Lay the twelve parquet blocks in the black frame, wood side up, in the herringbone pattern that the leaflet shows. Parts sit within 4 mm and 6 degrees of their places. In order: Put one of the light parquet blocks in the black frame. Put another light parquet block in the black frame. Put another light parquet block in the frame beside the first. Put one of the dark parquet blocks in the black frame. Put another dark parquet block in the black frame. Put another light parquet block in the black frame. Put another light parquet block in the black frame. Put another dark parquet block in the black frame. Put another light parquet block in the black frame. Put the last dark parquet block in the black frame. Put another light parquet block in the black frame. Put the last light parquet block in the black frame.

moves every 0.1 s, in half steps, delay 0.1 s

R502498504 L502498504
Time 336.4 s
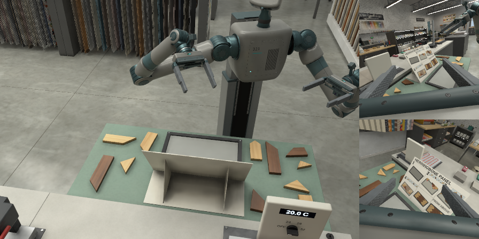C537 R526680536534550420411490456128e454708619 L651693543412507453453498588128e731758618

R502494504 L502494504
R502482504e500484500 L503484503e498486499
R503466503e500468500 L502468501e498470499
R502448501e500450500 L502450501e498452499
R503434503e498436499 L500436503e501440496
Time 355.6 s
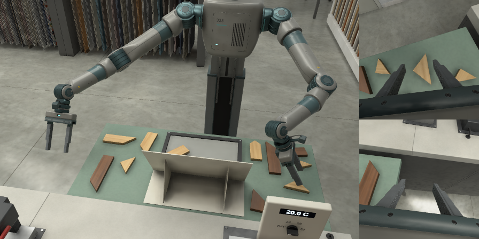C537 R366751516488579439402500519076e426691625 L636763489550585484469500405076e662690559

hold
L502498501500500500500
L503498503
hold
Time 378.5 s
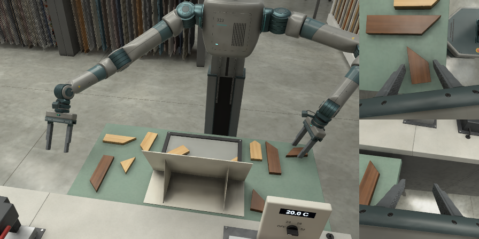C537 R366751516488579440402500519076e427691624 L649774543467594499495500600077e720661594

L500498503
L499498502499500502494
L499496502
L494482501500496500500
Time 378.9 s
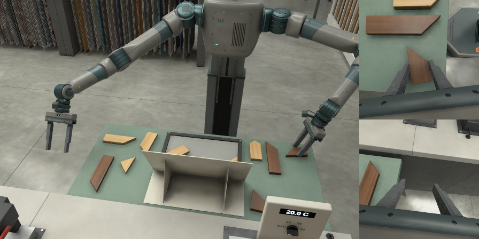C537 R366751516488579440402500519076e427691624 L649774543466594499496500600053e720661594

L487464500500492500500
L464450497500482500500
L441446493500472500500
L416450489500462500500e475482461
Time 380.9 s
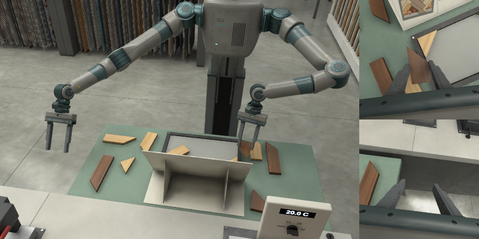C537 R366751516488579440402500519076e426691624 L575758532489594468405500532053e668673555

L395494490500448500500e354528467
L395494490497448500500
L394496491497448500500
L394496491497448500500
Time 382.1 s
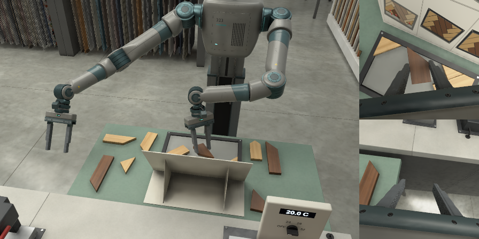C537 R365751516488579440402500519076e426691625 L528759527516594470411500454053e601684556

L440522498497472500500
L463526498499480502500
L480526499499488502500
L493518499
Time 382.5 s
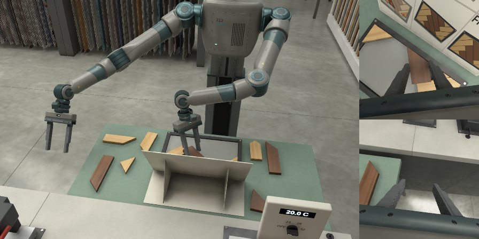C537 R365751516488579440402500519076e426691625 L520763526520594472418500442053e589686561

hold
hold
hold
hold
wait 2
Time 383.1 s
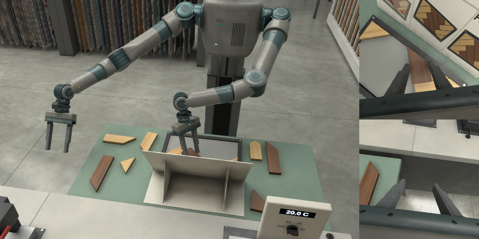C537 R366751516488579440402500519076e426691625 L519765526520594472419500442053e589687562

hold
L505496504
hold
hold
L504498501
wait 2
L500508503
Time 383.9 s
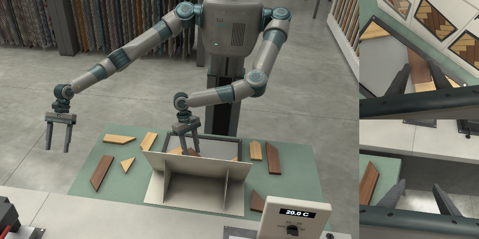C537 R366751516488579440402500519076e426691625 L519765526520594472419500442053e589687562

L500518503
L499524504
L500522503
L499516502
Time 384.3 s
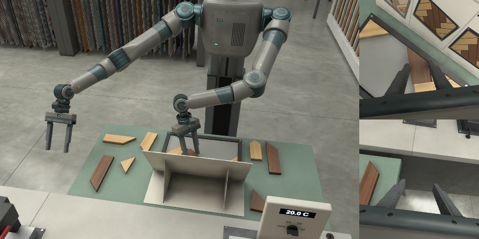C537 R366751516488579440402500519076e426691625 L519768526520594472419500442053e588688563

L497508500
L496504502
hold
hold
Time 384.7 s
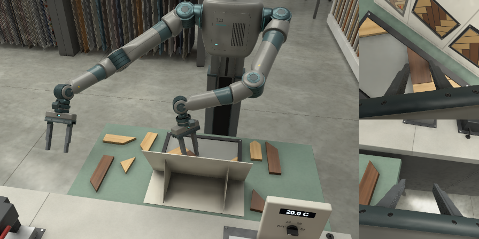C537 R366751516488579440402500519076e426691625 L518770526520594472419500442053e587689564

L502498501
hold
hold
hold
L503496503500500500510
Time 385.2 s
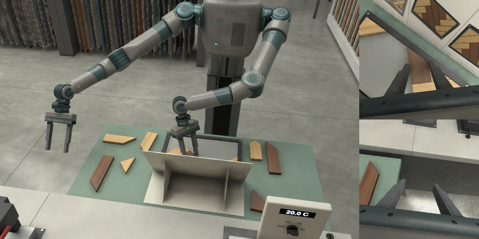C537 R366751516488579440402500519076e426691625 L518770526520594472419500442053e587689564

L503496503500500500505
hold
hold
R512498502 L504488501
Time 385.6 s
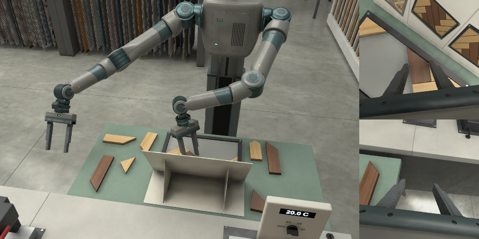C537 R366751516488579440402500519076e426691625 L518770526520594472419500442058e587689564

R521504499 L509472502500502500500
R538508497 L524454502498504499500
R553512494 L551442500498510499500
R570512490 L584440501498516499500e589468451
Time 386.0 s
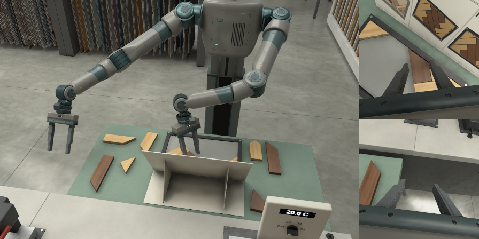C537 R370752515488579440402500519076e426694627 L521765526520594471418500443058e591687561

R583512487 L612446501497520497500
R595510484 L632454502497524497518
R603510483500498500500e516540515 L644466503497526497500
R615508482e520540511 L648472501497528497500
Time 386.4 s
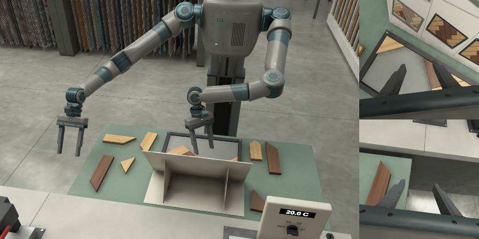C537 R385755513488579440402499519076e427699632 L541756526516593466411499455076e612682553

R628506478e523542506 L650480503498528496500
R634506477 L650482503497528497500
R631510478 L650486503497528497500
R613518481 L650488503495526496500
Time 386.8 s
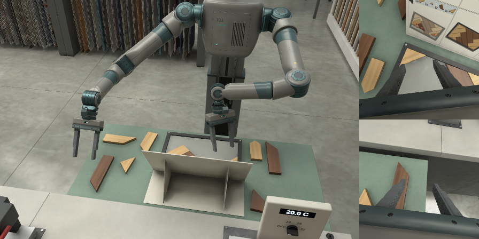C537 R402756509488579440402499519076e430706633 L561754526512592462405499468076e637679550

R584532485 L650490503495526496500
R553536492 L647490503497528497500e656470526
R528538497 L647492503497528497500e660468537
R513528500 L647494503496528499500e659468549
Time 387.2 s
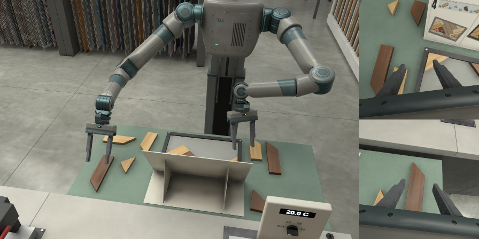C537 R413762507488579440402500519076e434710633 L584753526507591459402500482076e662675554

R506516502 L647496503496528499500e660466560
L648498504496528499500
L648500504496528499500
L642504502496526499500
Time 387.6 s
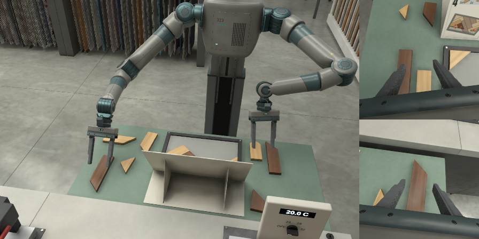C537 R413764507488579440402500518076e434711633 L606753526501590456400500497076e687670564

L634508503494524501500e628474593
L614516502496520499500
L590522503497518500500
L562528503
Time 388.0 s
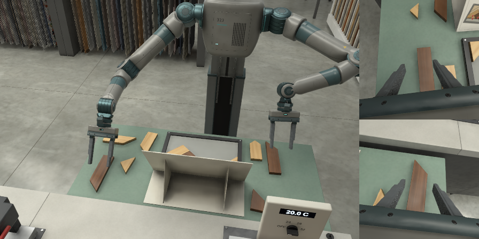C537 R413764507488579440402500518076e434711633 L625755526496589454400500509076e705667578

L537530502499508502500
L519526502
hold
hold
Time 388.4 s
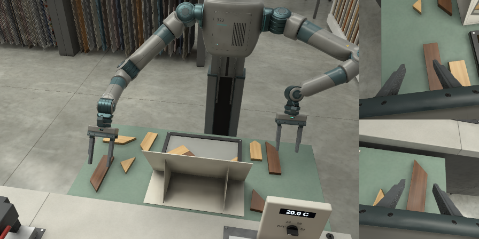C537 R413764507488579440402500519076e434711632 L629759526494588454401500513076e709668582

hold
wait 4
R499498502 L499500502
hold
hold
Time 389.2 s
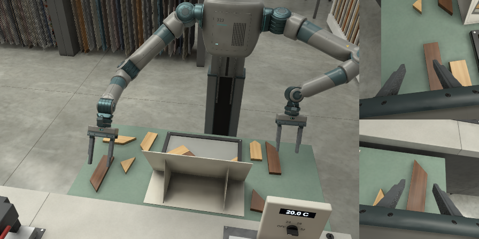C537 R413764507488579440402500519076e434711632 L629759526494588454401500513076e709668582

hold
R502498501
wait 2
R502514504
R502530507498500499500
R504544508
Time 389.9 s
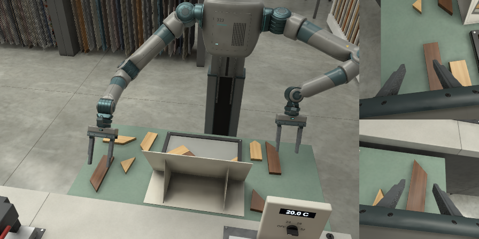C537 R413766507489579440402500518076e435711632 L629760526494588454401500513076e709668582

R502542507
R502534504
R502522504
R500512503
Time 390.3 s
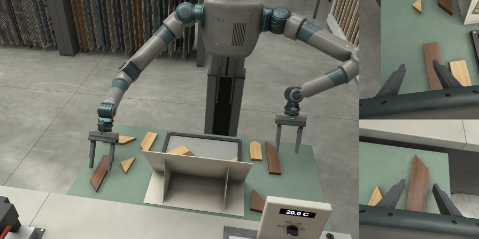C537 R413772508489579439402501518076e436713633 L629760526494588454401500513076e709668582

R500504503
hold
R502498501500500500473
hold
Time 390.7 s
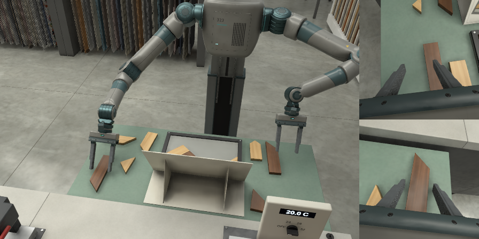C537 R413773508489579439402500518074e437714633 L629760526494588454401500513076e709668582

hold
hold
R502494504
R504480511500500500494
R511464522500498500500
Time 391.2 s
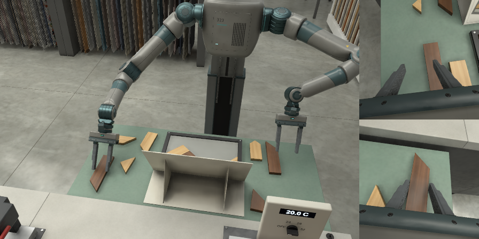C537 R413772508489579439402500518054e436714633 L629760526494588454401500513076e709668582

R526450544500496500500
R546442568500492500500
R572446589500488500500
R593452601500482500500
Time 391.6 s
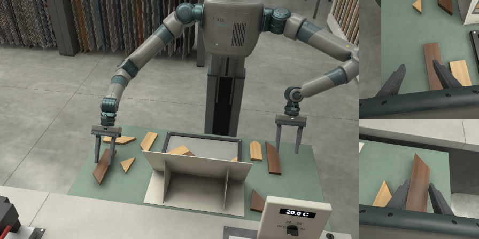C537 R419765516490579439401500516054e431712643 L629760526494588454401500513076e709668582

R614460600500476500500
R629468594500472500500e477498582
R642476582500468500500
R650482572501468498500
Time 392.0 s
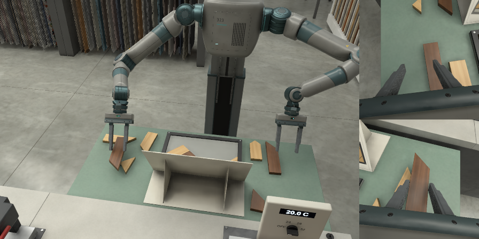C537 R437759531498578438400499503054e427712657 L629760526494588454401500513076e709668582

R656484559501466498500
R660486550501464498500
R665488538500462497500
R668492528501462498500
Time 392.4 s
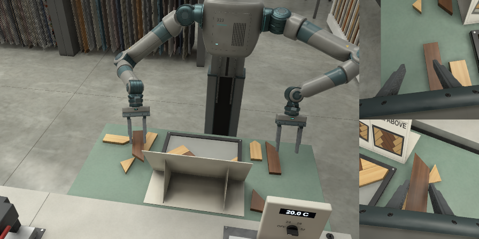C537 R461757539509579439401499485054e427713660 L629760526494588454401500513076e709668582

R668494518500462500500
R667494509500464500500
R666496501498464499500
R666498495498466499500
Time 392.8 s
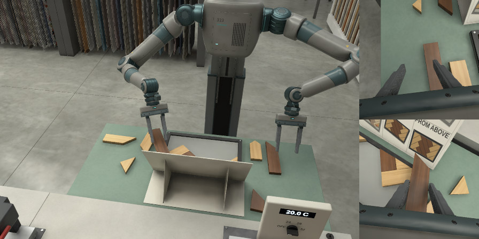C537 R487757541521579442406499466054e433719654 L629760526494588454401500513076e709668582

R665502487500466500500
R662506482500468500500
R651508476500472500500
R637514474500474500500
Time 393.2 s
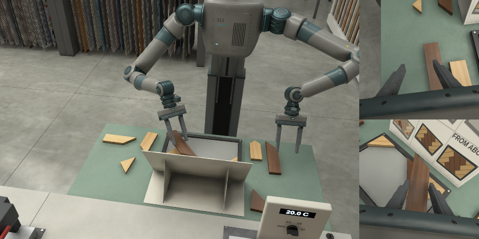C537 R511758538530579446413499450054e444726642 L629760526494588454401500513076e709668582

R614518477500480500500
R588522481500484500500
R558524488
R536522493498494499500
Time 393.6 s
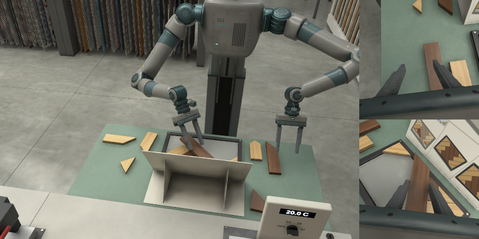C537 R527762535535579450418499442054e453730634 L630760526494588454401500513076e709668582

R517516498
hold
hold
hold
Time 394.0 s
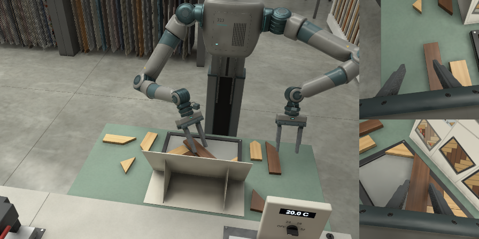C537 R529764534536579450419499441054e455731634 L630760526494588454401500513076e709668582

hold
hold
R499498502
hold
R497498500
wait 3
R501504506501500498500
R502508510
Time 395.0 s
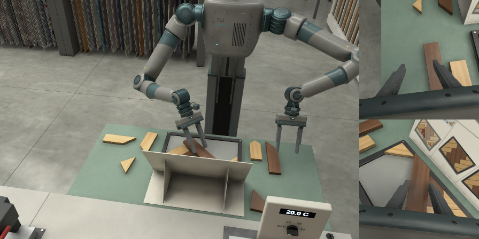C537 R529764534536579450419500441054e455731634 L630760526494588454401500513076e709668582

R502514510
R502514507
R500516503
R499516502
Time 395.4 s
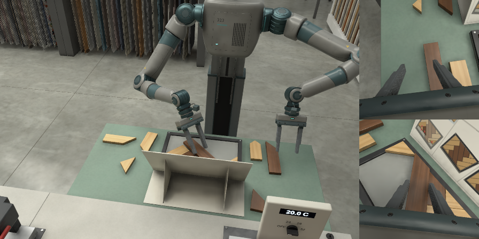C537 R530767535536579450419500441054e455732635 L630760526494588454401500513076e709668582

R500512500
R498508499
R500504497
hold
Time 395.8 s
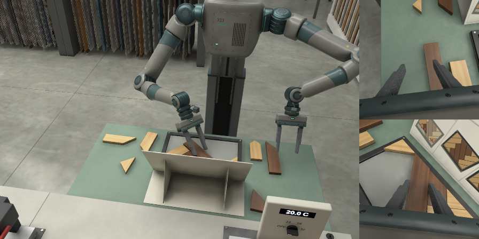C537 R530769534536579450419500441054e456732635 L630760526494588454401500513076e709668582

R498498499
hold
hold
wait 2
R499498502500500500510
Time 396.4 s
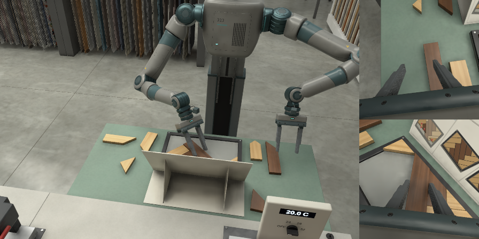C537 R530769534536579450419500441054e456732635 L630760526494588454401500513076e709668582

R499498502500500500505
hold
hold
R500496503
R496480505500502500500
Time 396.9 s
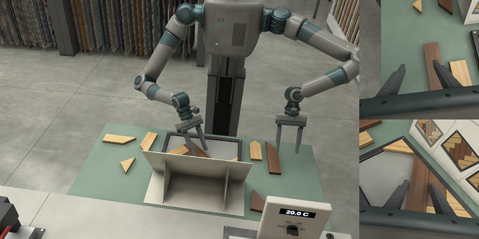C537 R529769534536579450419500441059e456732635 L630760526494588454401500513076e709668582

R489462507500504500500
R464448512502514501500
R438442522503524503500
R410450532506534502500
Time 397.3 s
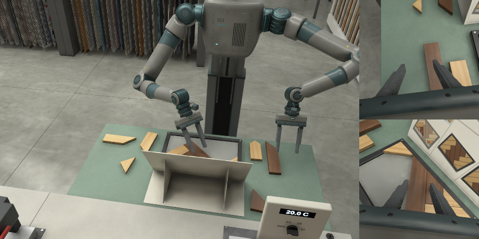C537 R524761536532580448415500448059e453731635 L630760526494588454401500513076e709668582

R392462541507542503518
R381476545507546503500
R377484547509548505500
R375490546509550505500
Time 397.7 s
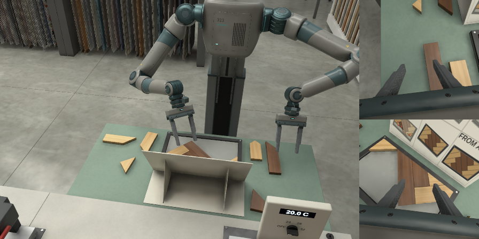C537 R508758541520582446406501466077e447729643 L629760526494588454401500513076e709668582

R377494547510550503500
R377496547509550502500
R376498549509550502500
R377500550509550502500
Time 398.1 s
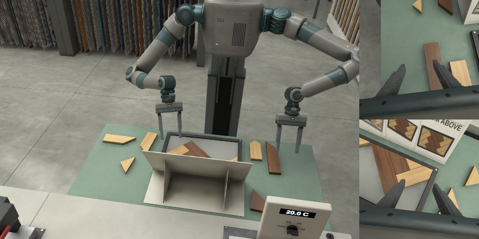C537 R489757548505585447400501492077e441727651 L629760526494588454401500513076e709668582

R377502550510548500500
R386510549510546500500
R395514544508542499500
R417524536507534501500
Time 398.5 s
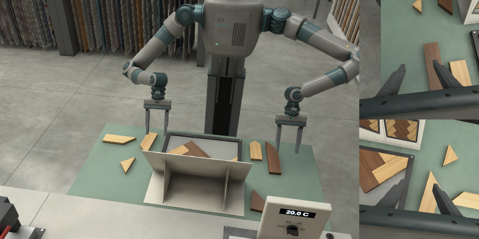C537 R471758555492587452402501517077e437724659 L629760526494588454401500513076e709668582

R437532527504526501500
R462534518
R478530511502508501500
R491518505
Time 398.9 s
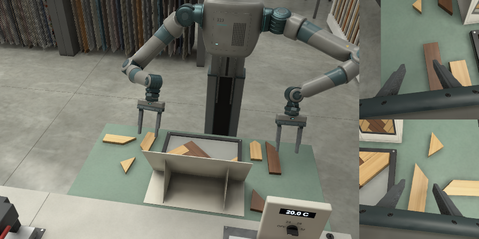C537 R463763558487588455404500528077e436724663 L629760526494588454401500513076e709668582

R497510503
hold
hold
hold
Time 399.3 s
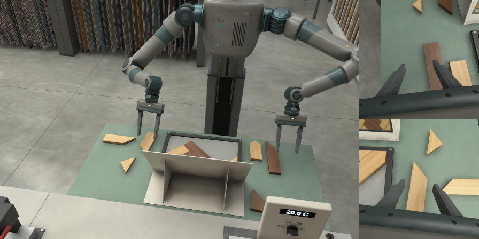C537 R463765559487588455404500529077e436724664 L629760526494588454401500513076e709668582

hold
hold
hold
R503498503
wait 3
R499502502
R497516500500502500500
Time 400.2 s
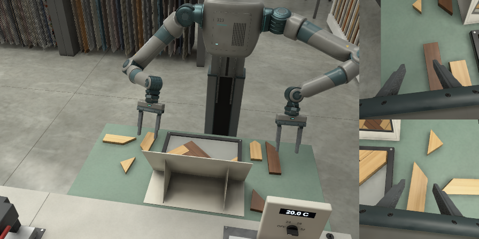C537 R463765559487588455404500529077e436725664 L629760526494588454401500513076e709668582

R498530499498504499500
R498540499
R500542500
R499534502
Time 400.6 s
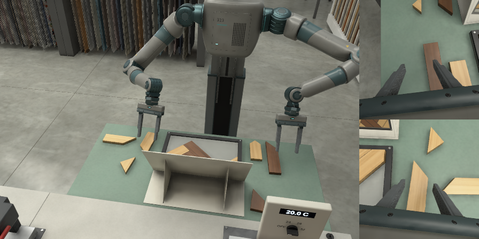C537 R463769558486588455405501530077e438726665 L629760526494588454401500513076e709668582

R499522502500500500500
R499512502
hold
hold
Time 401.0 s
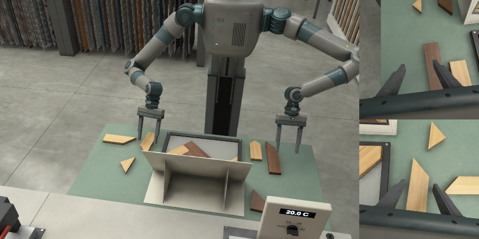C537 R463773558486588455405501530077e439727666 L629760526494588454401500513076e709668582

R500498503500500500473
R500498503
hold
hold
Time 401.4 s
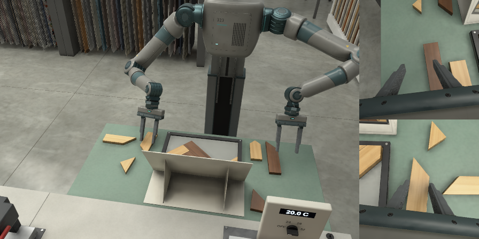C537 R463773558486588455405501530054e439727666 L629760526494588454401500513076e709668582

R502496501
R502480501500502500494
R507462501
R520440498500510500500
R538428497500520500500e521510442
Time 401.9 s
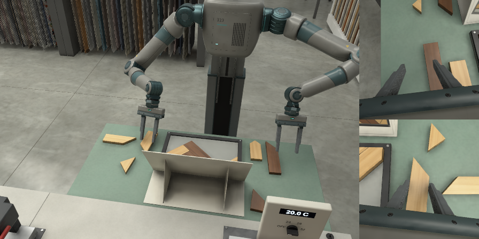C537 R464769558486588455405501532053e439727664 L629760526494588454401500513076e709668582

R562430493500532500500e532514416
R582442491500540500500e541512395
R591456489500546500500e547508381
R597468488500548500500e554504376
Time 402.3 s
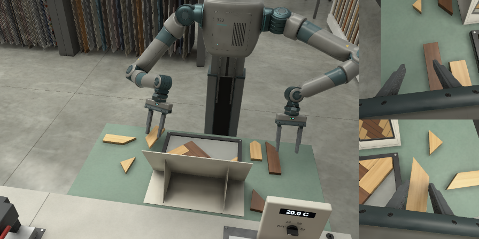C537 R474760557478588459413501549053e444729650 L629760526494588454401500513076e709668582

R597478488500548500500e561500374
R598486490500548500500e546478367
R593496490500544500500e518440357
R582504491500542500500e498410357
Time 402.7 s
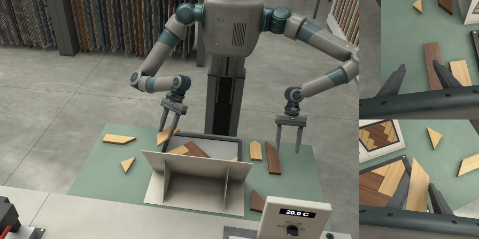C537 R490758555468588466428501570053e451727630 L630760526494588454401500513076e709668582

R562518496500534500500e496416384
R544530500501526498500e504442418
R527534501501516498500e506468454
R514532501e502482476
